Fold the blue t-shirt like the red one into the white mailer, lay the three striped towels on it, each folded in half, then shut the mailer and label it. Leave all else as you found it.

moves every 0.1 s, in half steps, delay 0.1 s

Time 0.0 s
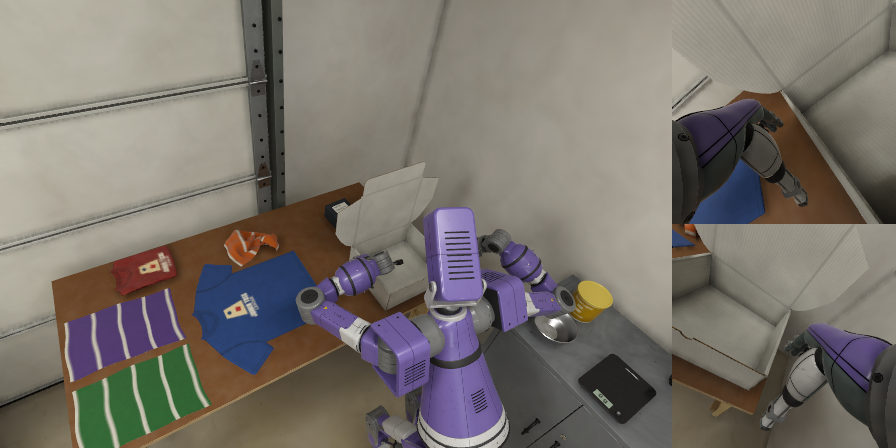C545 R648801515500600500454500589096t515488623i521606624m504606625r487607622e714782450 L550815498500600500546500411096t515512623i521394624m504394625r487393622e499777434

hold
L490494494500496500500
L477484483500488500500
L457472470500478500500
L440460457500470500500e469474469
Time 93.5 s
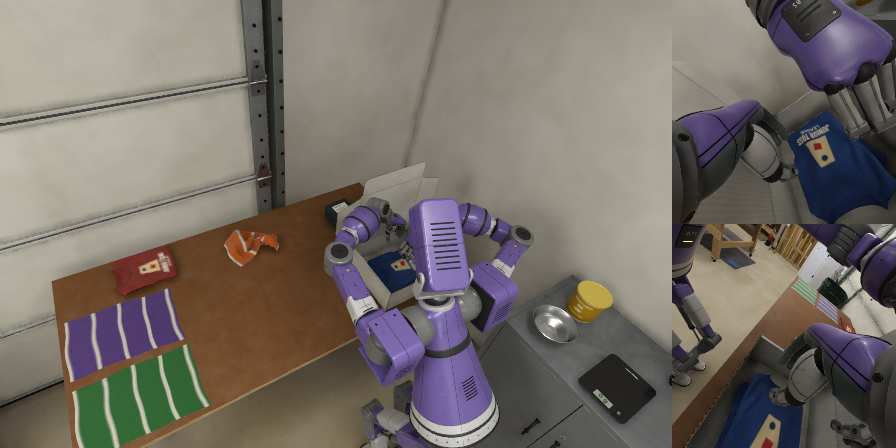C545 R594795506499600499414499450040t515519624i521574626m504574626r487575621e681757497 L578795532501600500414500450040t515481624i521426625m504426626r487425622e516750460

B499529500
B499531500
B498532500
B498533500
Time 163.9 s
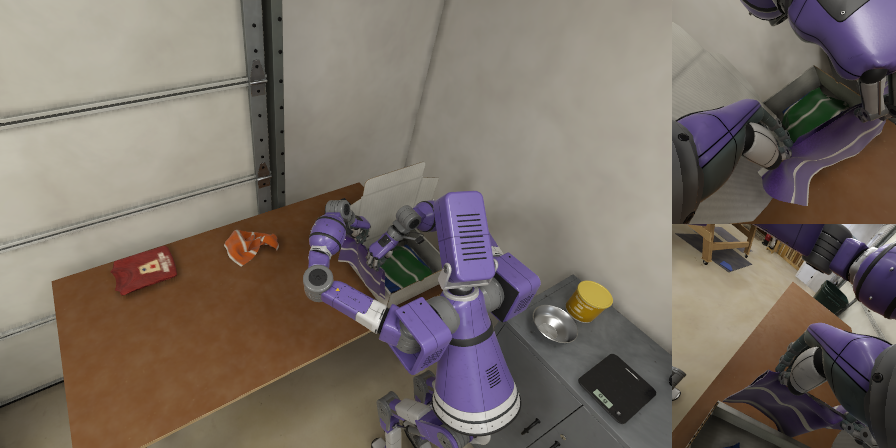C545 R561786486500600500413500450000t513546621i522556624m504557625r487552622e648758526 L543786518500600500413500450000t516455622i523443625m502446624r487450622e504752440

R537504524 L537502524502498500500
R535506523 L535506523
R535508523e544502500 L535508523
R535508523 L535510523
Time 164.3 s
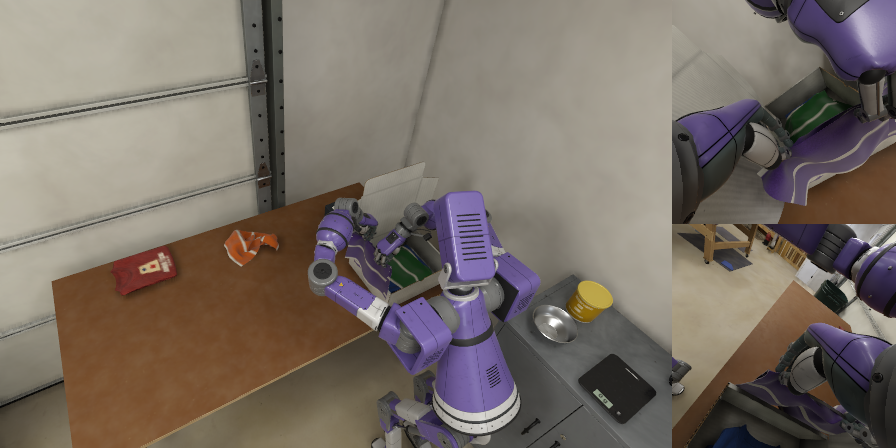C545 R568787492500600500413500450000t513546621i522556624m504557625r487552622e657759527 L551787523500600500414500449000t516455622i523443625m502446624r487450622e508752446

R535510523 L535510523
R535514523 L535512523
R533516521 L533514521
R533516521 L533516521
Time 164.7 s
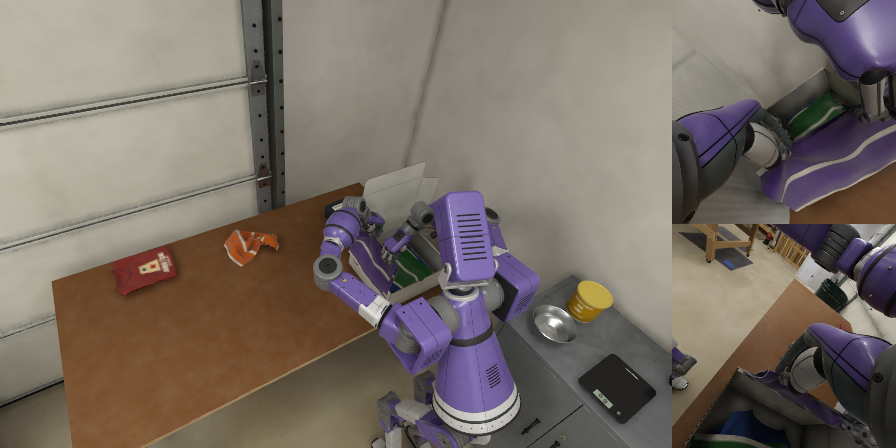C545 R575790496500600500413500450000t513546621i522556624m504557625r487552622e665761526 L558789528500600500414500449000t516455622i523443625m502446624r487450622e512753451

R533516521 L533518521e519500521
R533518521 L533518523
R533520521 L531518521
R531522519 L531520519
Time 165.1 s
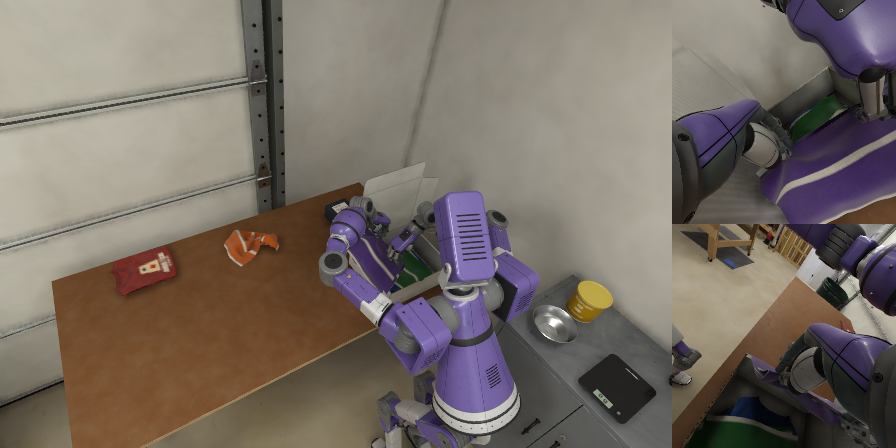C545 R582793501500600500413500450000t513546621i522556624m504557625r487552622e673763524 L565793533500600500414500450000t516455622i523443625m502446624r487450622e516754456

R529524519 L529524519
R529526517 L529526519
R529528517 L527530517
R527528517 L527530515
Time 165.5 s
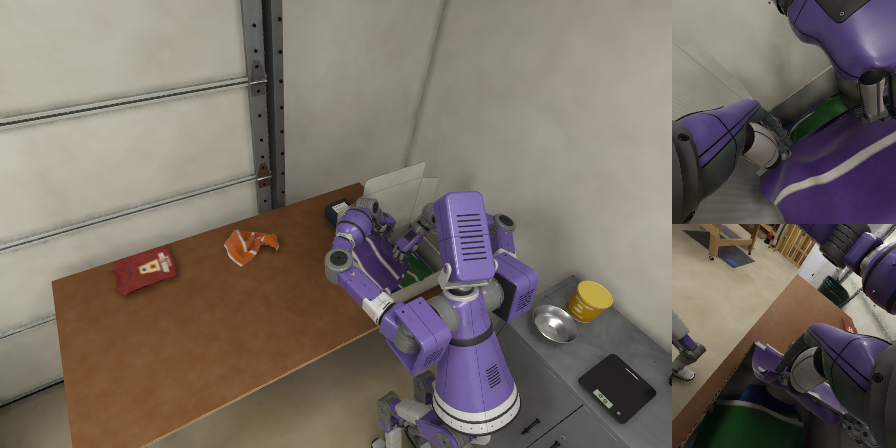C545 R589798505500600500413500450000t513546621i522556624m504557625r487552622e681766521 L571798536500600500414500450000t516455622i523443625m502446624r487450622e521757460

R525530515e533502487 L525530515
R525532515 L527530515
R527532515 L527532517
R527532515 L525532515
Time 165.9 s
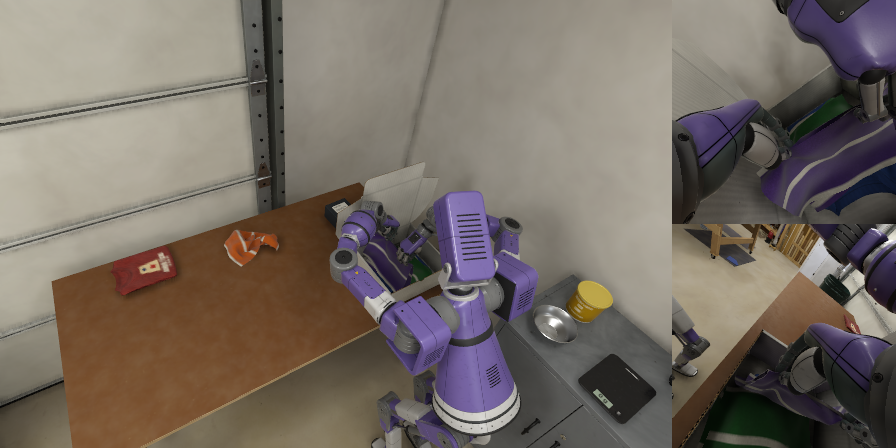C545 R594805508500600500413500450000t513546621i522556624m504557625r487552622e687767519 L577805540500600500414500449000t516455622i523443625m502446624r487450622e526760463

R525532515 L523532515
R523534515 L523532513
R523534513 L523534513e521512513
R523534513 L523536513e523512513
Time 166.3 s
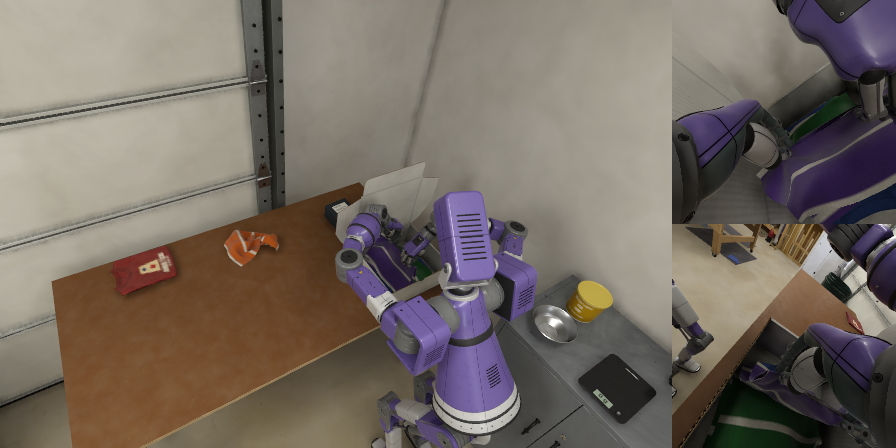C545 R599811511500600500413500450000t513546621i522556624m504557625r487552622e692768516 L582811543500600500414500450000t516455622i523443625m502446624r487450622e530763466

R523536513 L523536515e525514513
R521534513 L521534513
R521534513 L521534513
R523532513 L523534513
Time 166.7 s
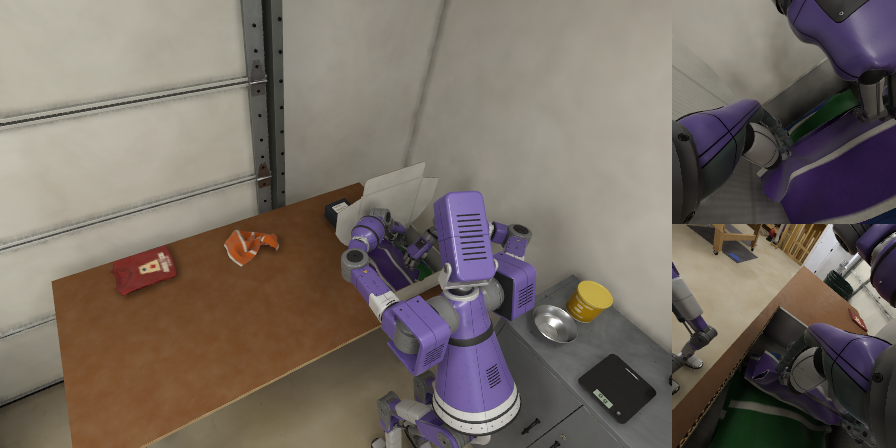C545 R604819514500600500413500450000t513546621i522556624m504557625r487552622e695770514 L587819545500600500414500450000t516455622i523443625m502446624r487450622e536767469

R525534513 L523534515
R525532515 L525532515
R527530517 L527528517
R529526517 L529526517
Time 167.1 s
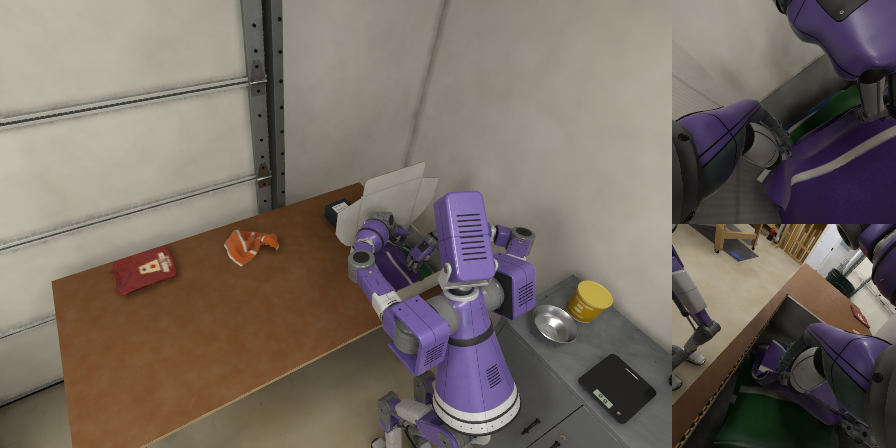C545 R609826517500600500413500450000t513546621i522556624m504557625r487552622e699771511 L592826548500600500414500450000t516455622i523443625m502446624r487450622e543770471

R531524517 L531524517
R531522517 L531522517
R525516515 L525516515
R520510511 L520510511
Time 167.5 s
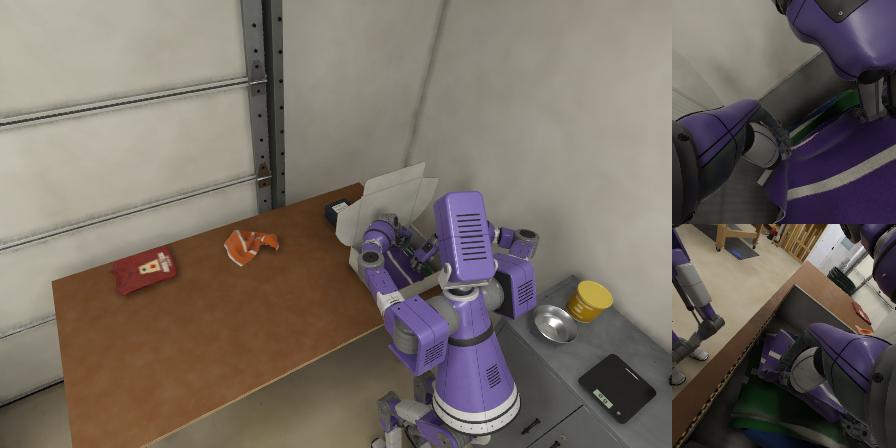C545 R616831521500600500413500450000t513546621i522556624m504557625r487552622e702770509 L598831552500600500414500450000t516455622i523443625m502446624r487450622e553773474

L510504506
R504502502
hold
hold
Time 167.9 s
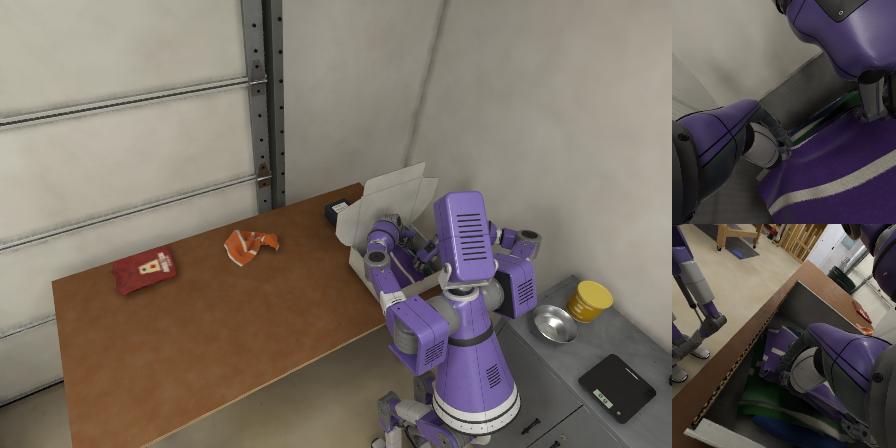C545 R617831522500600500413500450000t513546621i522556624m504557625r487552622e703770508 L600831553500600500414500449000t516455622i523443625m502446624r487450622e555773474

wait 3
R502502502500498502500 L502502504
R504504502t507528484 L504504504498500498500
Rt506519491i498485494m500493497r500502500 Lt503479489i497517493m502506497r500497500
Rt503501499i499496498m500499499r500506500 L502500502t500497499i497506498m502498500r500492500
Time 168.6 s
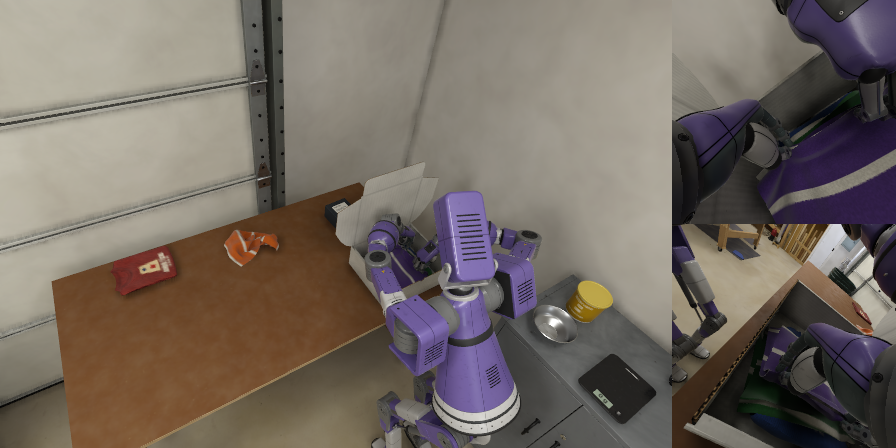C545 R618832522500600500414500449000t513546621i522556624m504557625r487552622e703770508 L601832554500600500414500450000t516455622i523443625m502446624r487450622e557773475

Rt503488503i499504500m500504500r500508499 Lt499511502i498497500m501493501r500489500
Rt503486504i500506501m501505501r500508500 Lt499514503i498496500m501493501
Rt504486504i500506501 Lt499514502m500494501
R500500500502500500500t501493502i500503501m500502501r500502500 Lt500507501m500498500
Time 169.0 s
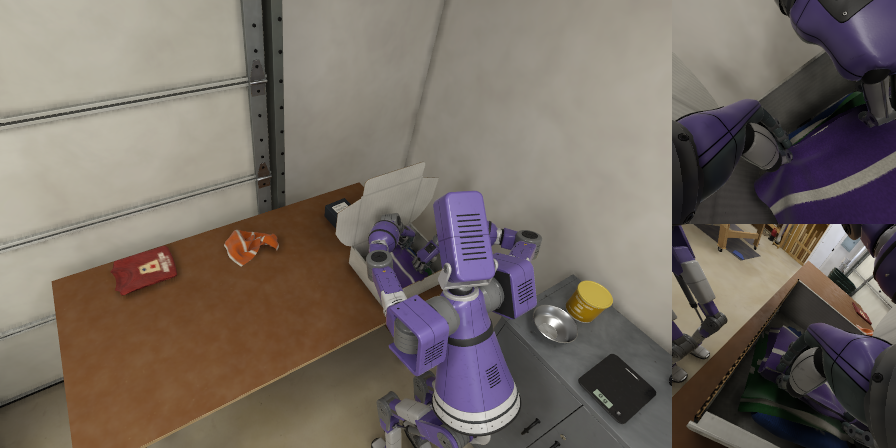C545 R618832522500600500414500449010t515535624i521560625m504561625r487561622e703770508 L601832554500600500414500449010t515465624i521440625m504440625r487439622e557773475

Rt500499500 Lt500501500
Rt499500500i500501500m500501500r500502500 Lt500501500i500498500m500498500r500497500
Rt499496500i500505500m500506500r500506500 Lt500505500i500494500m500494500r500494500
Rt500495500 Lt500505500
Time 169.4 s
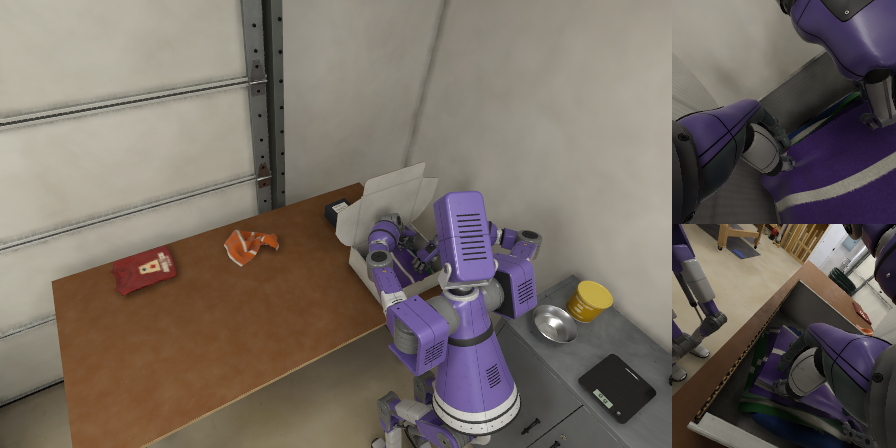C545 R618832522500600501414500449016t515531625i521562626m504562626r487563622e703770508 L601832554500600500414500449017t515469624i521438625m504437625r487437622e557773475

hold
hold
hold
R500498502
R502488502 L502488500
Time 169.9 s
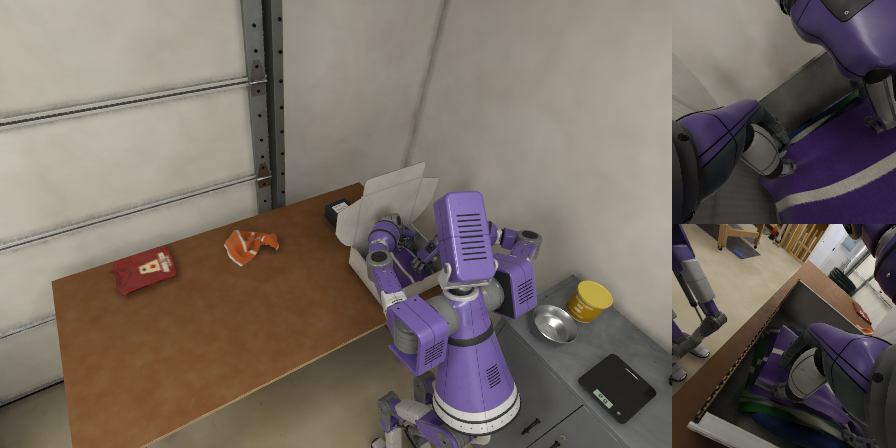C545 R618832522500600501414500449026t515526625i521567626m504568626r487568622e703770508 L601832554500600500414500449026t515473624i521433625m504432625r487433622e557773475

R502474500i500501500r500501500 L502474500t500501500r500499500
R502456498 L502456498
R502444496t500499500m500501500r500501500 L500444496t500502500i500498500m500498500r500498500
R500438494t500498500i500502500r500502500 L498438496e476460501
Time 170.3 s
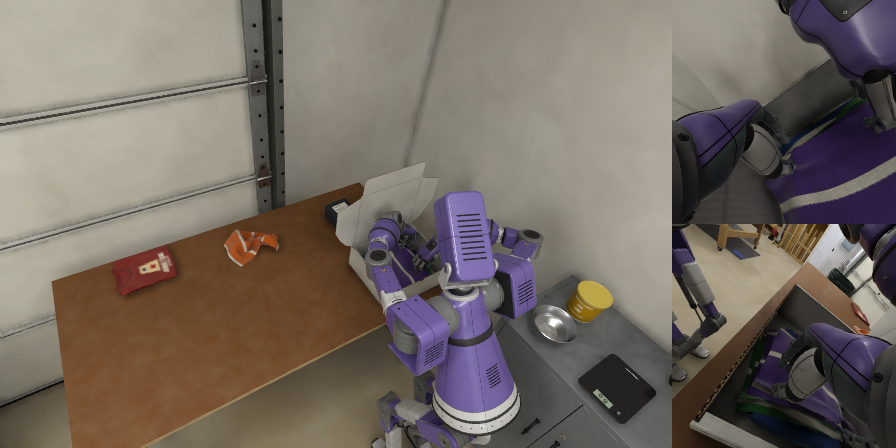C545 R618825522499600501414500449026t515526625i521568626m504568626r487568622e704768507 L601825554500600500414500449027t515474624i521432625m504432625r487432622e554769475

R498440492i500501500r500501500 L498440494t500503500i500497500m500497500r500498500
R494440490t500497500i500503500m500503500r500503500e500476504 L494440490r500498500
R491444488t500499500i500501500m500501500r500501500e496482506 L491444486t500503500i500498500m500498500r500497500
R481450479t500496500i500504500m500504500r500504500e490488510 L479450479t500503500i500497500m500497500r500496500
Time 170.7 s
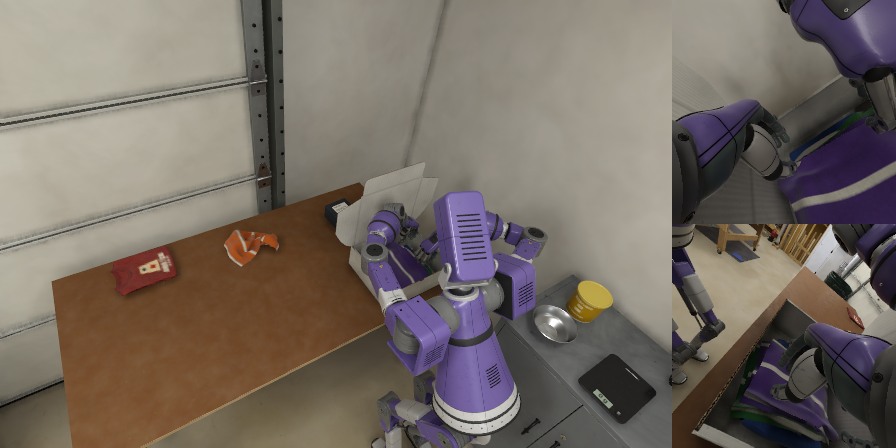C545 R618813520499600501414500449031t515524625i521570626m504570626r487571622e705764508 L601813552500600500414500449032t515477624i521429625m504429625r487429622e548762475

R471458471t500499500i500501500m500501500r500501500 L471458471r500497500
R465460469t500495500i500505500m500505500r500505500 L465460467t500504500i500496500m500496500r500496500
R463462466t500499500i500501500m500501500r500501500 L465462467t500502500i500498500m500498500r500498500
R463462466t500494500i500506500m500506500r500506500 L465460469t500505500i500495500m500495500r500496500
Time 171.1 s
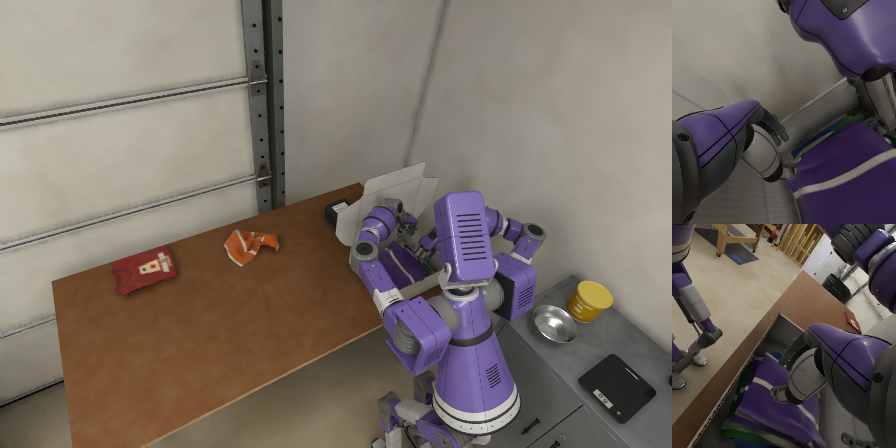C545 R612804514500600501414500449037t515521625i521573626m504573626r487574622e701763511 L594804546500600500414500449040t515480624i521426626m504426625r487425622e537758470

R467464469t500499500i500501500m500501500r500501500 L467464469t500502500i500498500m500498500r500498500
R473470475t500494500i500505500m500505500r500505500 L473470473t500505500i500496500m500496500r500496500
R479478481 L479478481
R488488490 L490488490
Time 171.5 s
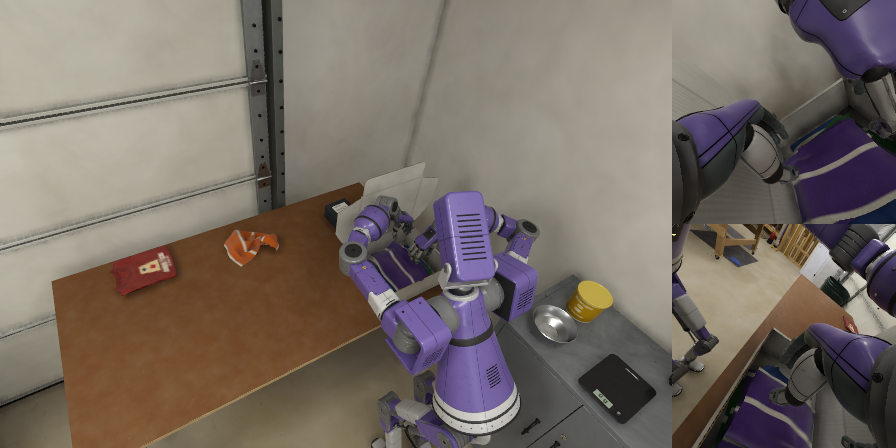C545 R605797508500600501414500449045t515517625i521577626m504577626r487578622e696762514 L588797540500600500414500449047t515484624i521422626m504422625r487421622e529755466

hold
L500500500
hold
hold
hold
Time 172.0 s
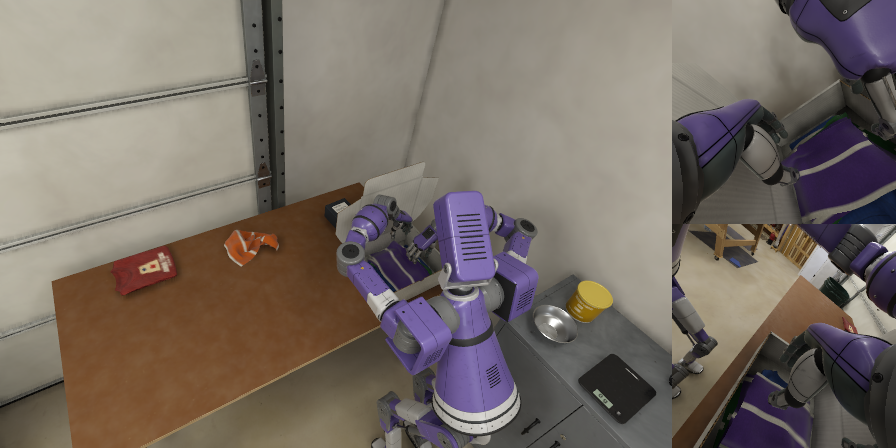C545 R604796507500600501414500449050t515514625i521579626m504579626r487580622e695762515 L587796539501600500414500450050t514486624i521421626m504421625r487420622e529755466

B500501500
B500504500
B500508500
B500512500
B500516500
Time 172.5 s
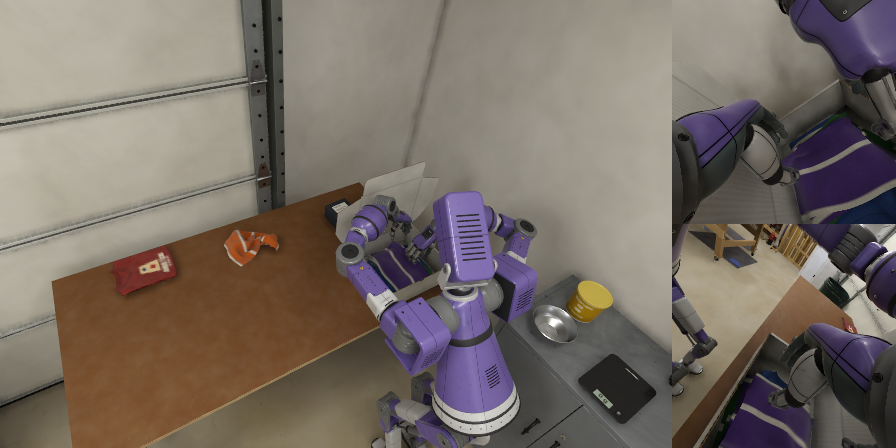C545 R603796507500600500414500449050t515514625i521579626m504579626r487580622e693762513 L586796538500600499414500450050t514486624i521421626m504421625r487420622e526755464

B500520500
B500523500
B500526500
B500529499
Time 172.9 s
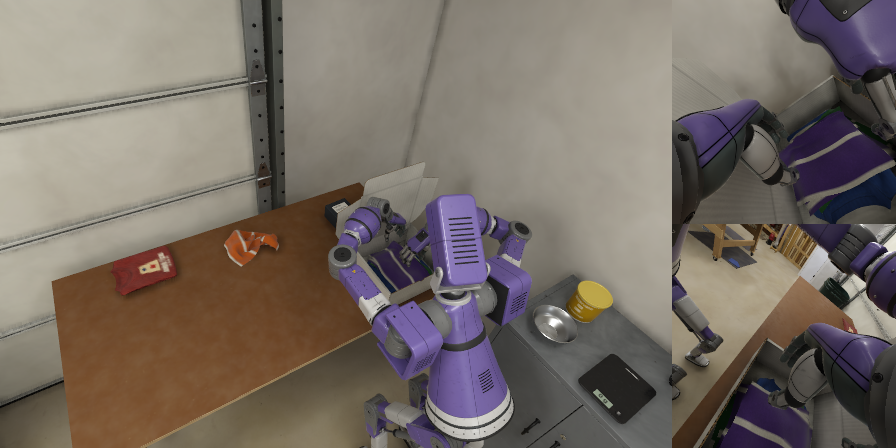C545 R595796502500600500414500449050t515514625i521579626m504579626r487580622e685762509 L578796534500600499414500450050t514486624i521421626m504421625r487420622e518755460

B500532499
B501534500
B501536500
B500538500
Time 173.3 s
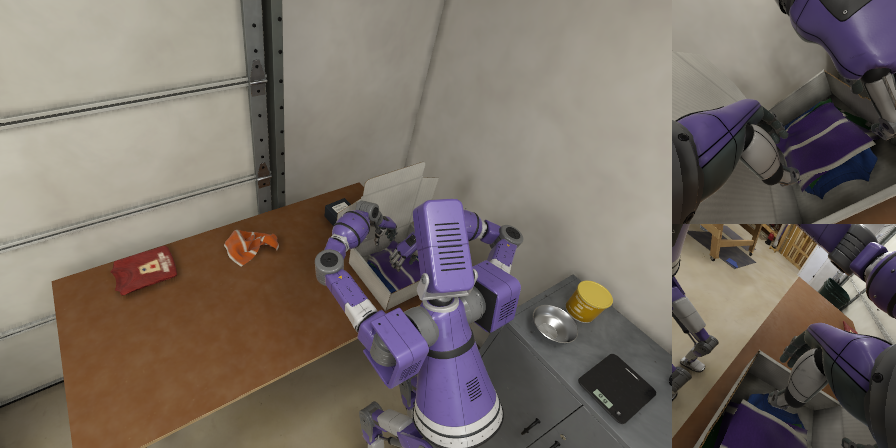C545 R584796495500600501414500449050t515514625i521579626m504579626r487580622e673762502 L566796527500600500414500450050t514486624i521421626m504421625r487420622e506755453

B500540500
B500540500
B500540499
B500540499
